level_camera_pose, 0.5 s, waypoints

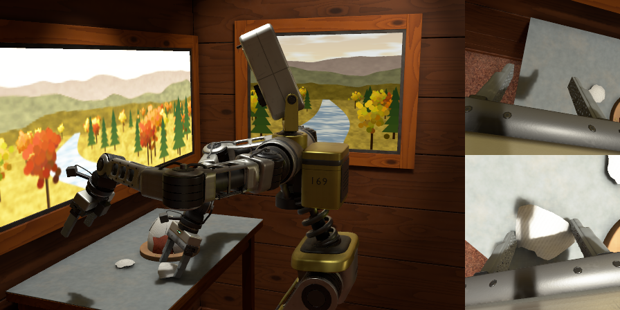R -189 600 1439, -42 90 -10, -55 -16 82, 82. L -418 435 1320, -53 82 21, 38 0 93, 83. Base. Camera 631, 0 18 98, 100 1 0
R453650610458590490445484582082 L396609580447582521538500593083 B500500500

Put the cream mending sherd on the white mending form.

R456631617461591485469502595072
